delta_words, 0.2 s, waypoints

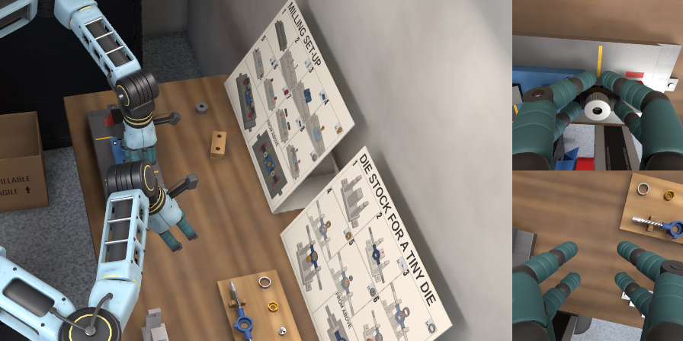R -35 1352 973, 37 90 21, 50 0 -87, 38, tips 19 -27 131, 19 27 131, -19 27 131, -19 -27 131. L -135 1444 1220, 0 100 0, 34 0 -94, 3, tips 19 10 131, 19 -9 131, -19 -26 131, -19 26 131. Base. Camera 2387, 7 76 64, 100 -8 0

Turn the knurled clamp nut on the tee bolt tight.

R right 0 open 1t500500499i500500500m500501500r500500500 L left 6 away 8 ccw 34 close 1t500500500i500500501m500500500r500500500 B500500500
